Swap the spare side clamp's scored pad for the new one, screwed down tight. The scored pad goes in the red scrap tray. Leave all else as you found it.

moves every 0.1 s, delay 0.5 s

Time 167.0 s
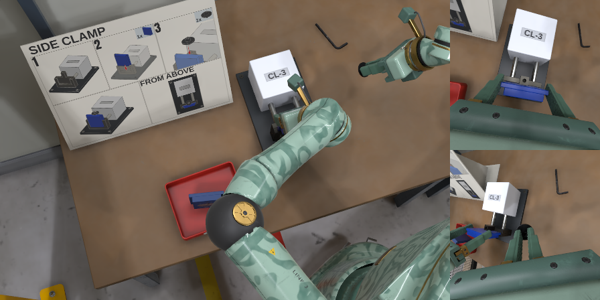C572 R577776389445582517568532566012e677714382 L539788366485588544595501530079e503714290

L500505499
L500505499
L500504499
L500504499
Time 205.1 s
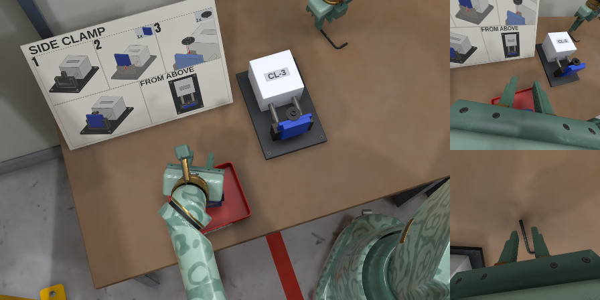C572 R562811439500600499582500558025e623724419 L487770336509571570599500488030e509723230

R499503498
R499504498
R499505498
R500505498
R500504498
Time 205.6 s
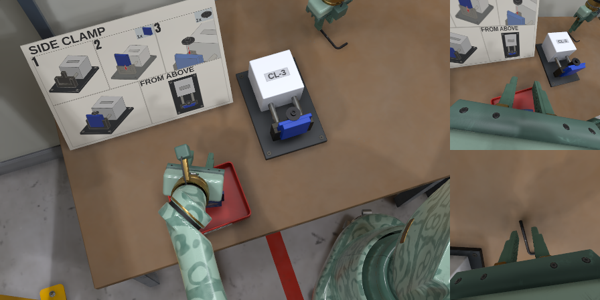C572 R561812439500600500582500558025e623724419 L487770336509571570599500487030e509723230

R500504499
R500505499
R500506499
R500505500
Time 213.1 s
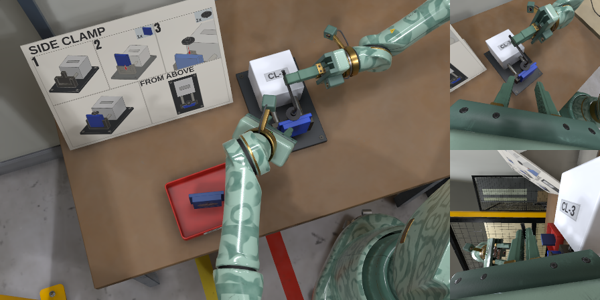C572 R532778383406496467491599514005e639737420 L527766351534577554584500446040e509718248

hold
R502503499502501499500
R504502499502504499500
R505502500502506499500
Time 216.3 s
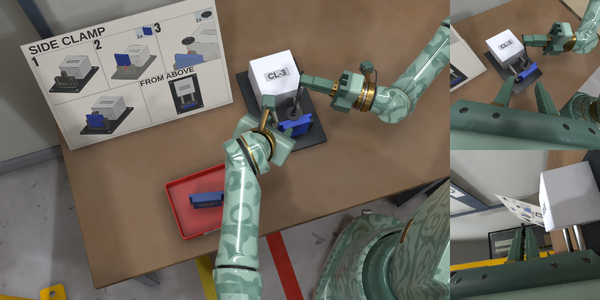C572 R541781385403498524498600502005e641750416 L527766351534577554584500446040e509718248

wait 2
R500499500
R499499500
R496499501500499500500
R493499501500498500500
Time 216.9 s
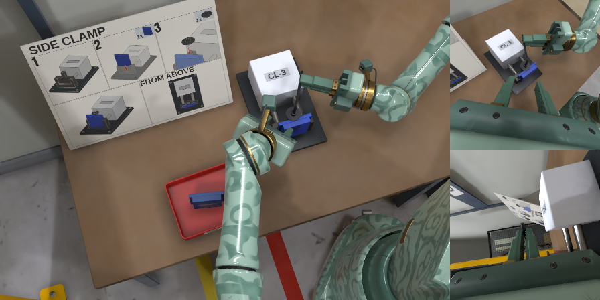C572 R541781385403498524498600503024e641750416 L527766351534577554584500446040e509718248

hold
hold
R500500499500500500476
hold
hold
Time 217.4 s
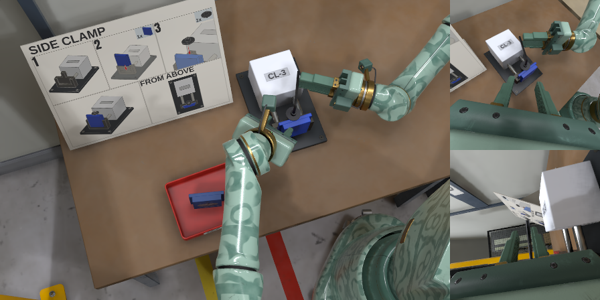C572 R540781385403498523498600503023e641750416 L527766351534577554584500446040e509718248

hold
hold
hold
hold
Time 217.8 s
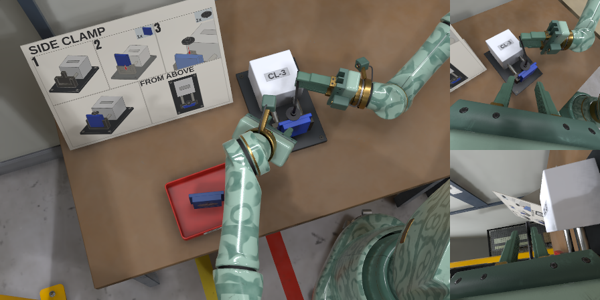C572 R539781385403498522498600503008e640750416 L527766351534577554584500446040e509718248

R502500500500503500500
R504500499500506500500
R505500499500507500500
R505500499500507500500
R505500499500507500500
R505499498501507500500
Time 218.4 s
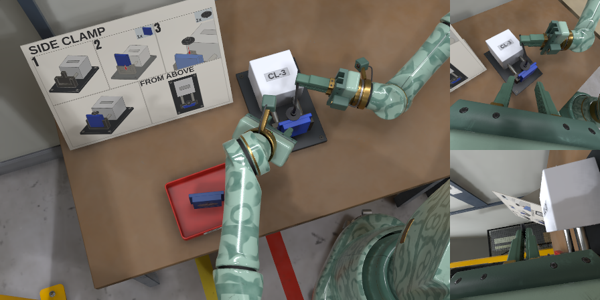C572 R539781385403498524498600502005e640750416 L527766351534577554584500446040e509718248

R505499498501507499500
R506499498501507499500
R507499497501507500500
R507499497501507500500
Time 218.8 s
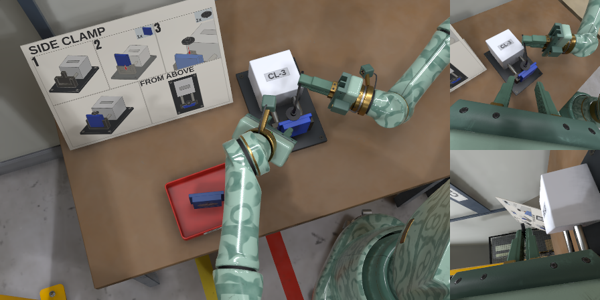C572 R541781385406498534498600502005e639755414 L527766351534577554584500446040e509718248

R508499497501507500500
R508499496501507500500
R508499496501507500500
R501499501500499500500
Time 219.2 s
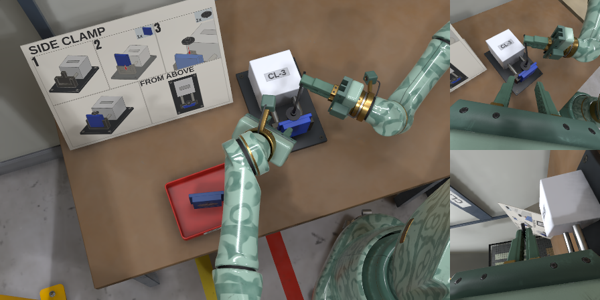C572 R542781385410498544499600502005e637759411 L527766351534577554584500446040e509718248

R499499501
hold
hold
hold
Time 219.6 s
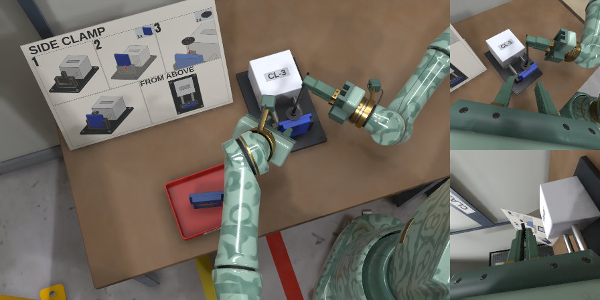C572 R543781385415498553499600502005e636764408 L527767351534577554584500446040e509718248

hold
R500500502500499501500
R498501502498496502500
R497501503497494502500
R498498502
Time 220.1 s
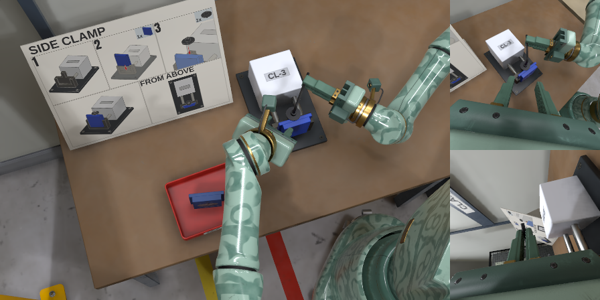C572 R543781385414498550499600502005e637762409 L527766351534577554584500446040e509718248

R500495501
R500494501
R500494501
hold
hold
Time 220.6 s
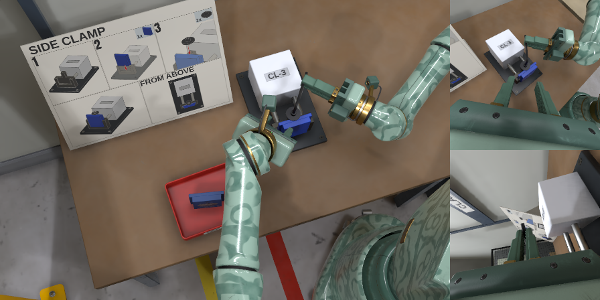C572 R542782385411498545497600499005e638760411 L527766351534577554584500446040e509718248

R500499499 L499500499
R500496499 L495502495
R500493501497499501500 L488505490501501499500
R501492505488500503500 L477509482503503498500
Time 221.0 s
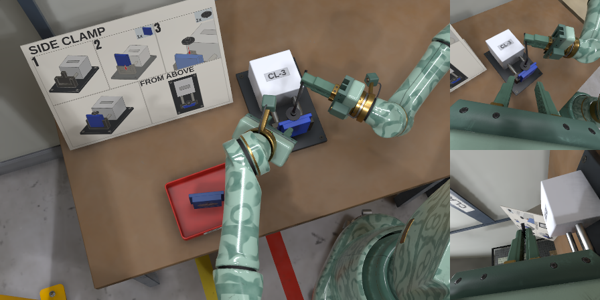C572 R542780386411498545497600499005e638759411 L527766351534577554584500446040e509718248

R502494508477501505500 L467512476503503498500
R504502513464503508500 L463514472503503498500
R505508517454506511500 L465514473504504498500
R506512520450509512500e517495503 L474511479503503498500
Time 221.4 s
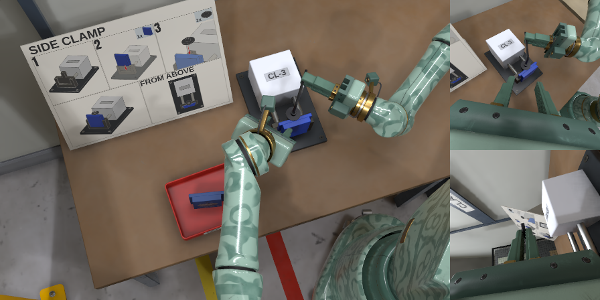C572 R542779386411498545497600498005e638758412 L526767349535576554584500446040e509719246

R506512520449511512500 L483507487
R506512520449513512500 L492503494
R507512519450516512500 L498501498500500500500
R507512519450519512500
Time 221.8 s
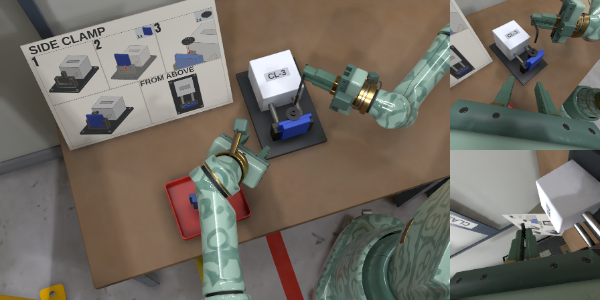C572 R543778390412509546488590459005e644757413 L512772339540573556582500442040e509726238

R507512519452521511500
R506512519453524511500
R507511519454527510500e504496502
R507511519456530510500
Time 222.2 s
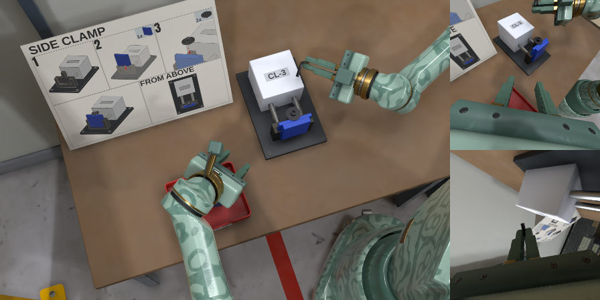C572 R545784399416530546464534413005e650755414 L506775334542571557580500441040e509728236

R507511519457532509500
R507512518459534509500
R508511519460536508500
R508511519462538508500
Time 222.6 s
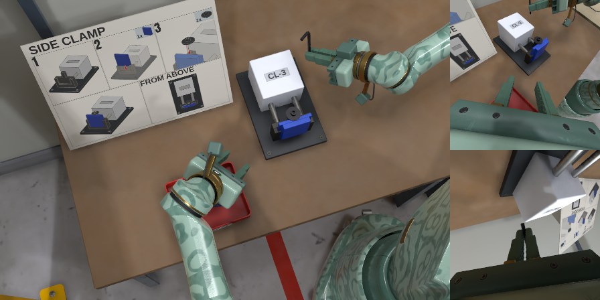C572 R548789407425549544437466430005e654754414 L506775334542571557580500441040e509728236

R508511518464539507500
R508512517467541506500
R507510517469543505500
R507510518471545504500
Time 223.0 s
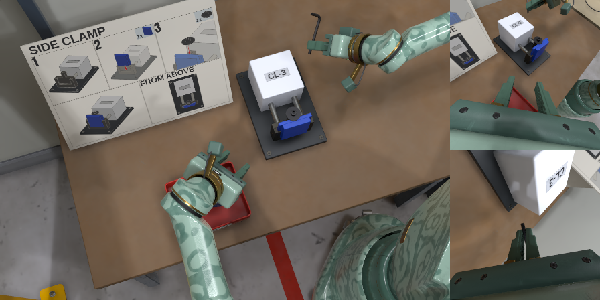C572 R550794415438567540426432499005e654754414 L506775334542571557580500441040e509728236

R508510519472547503500
R508510518475548502500
R508509518477549501500
R508509518480550500500
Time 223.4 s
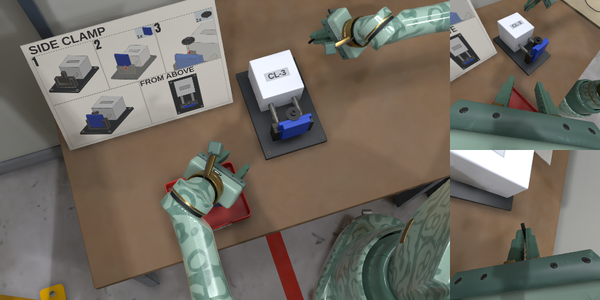C572 R554799423453582533455445570005e651757413 L506775334542571557580500441040e509728236

R508510516482549499500
R507514513487542498500
R505517511491533498500
R503518506495519498500
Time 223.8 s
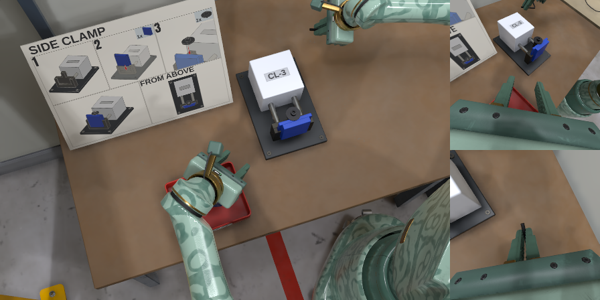C572 R557804431470592525518480596005e644759412 L506775334542571557580500441040e509728236

R501514502498507499500
R501507500500502500500
R501502500
hold
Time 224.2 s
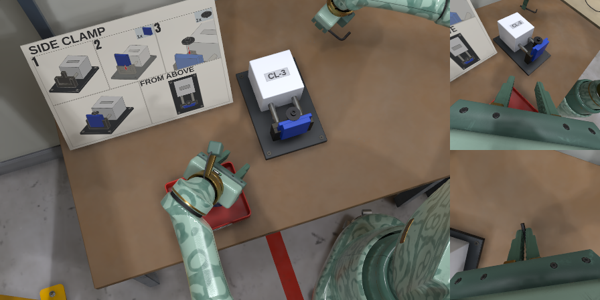C572 R559809437486598516575499566005e636761410 L506775334542571557580500441040e509728236

hold
hold
hold
hold
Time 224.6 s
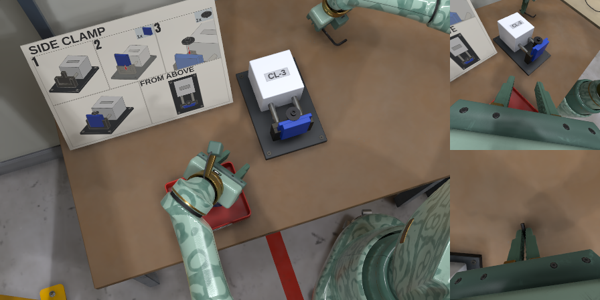C572 R560814439489598515582500557005e635762410 L506775334542571557580500441040e509728236

R500501499
R500502499
R501504500
R501504500
R500505500
R500505500
R501504500
